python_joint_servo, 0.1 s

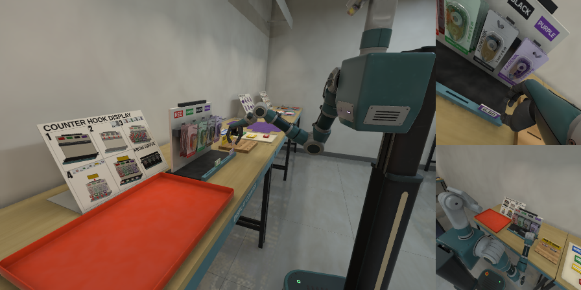R joints 3 27 12 117 19 -78 17, 507 -334 88, 14 1 -99, 95 -27 14, 19, tips 15 30 124, 23 64 125, 6 64 125, -10 40 66, -21 39 60. Torso joints 713. Base. Camera 394 792 400, 17 -94 -28, -98 -18 2
arm.servo_j([0.045, 0.464, 0.213, 2.046, 0.334, -1.369, 0.296])
arm.gripper.move(0.019)
arm.move_thumb(0.015, 0.030, 0.124)
arm.move_index(0.023, 0.064, 0.125)
arm.move_middle(0.006, 0.064, 0.125)
arm.move_ring(-0.010, 0.040, 0.066)
arm.move_little(-0.021, 0.039, 0.060)
torso.move(0.713)
base.move(0.000, 0.000, 0.000)

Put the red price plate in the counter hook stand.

arm.servo_j([0.020, 0.500, 0.299, 1.985, 0.373, -1.261, 0.256])
arm.move_thumb(0.015, 0.029, 0.124)
arm.move_ring(-0.010, 0.040, 0.065)
arm.move_little(-0.021, 0.039, 0.059)
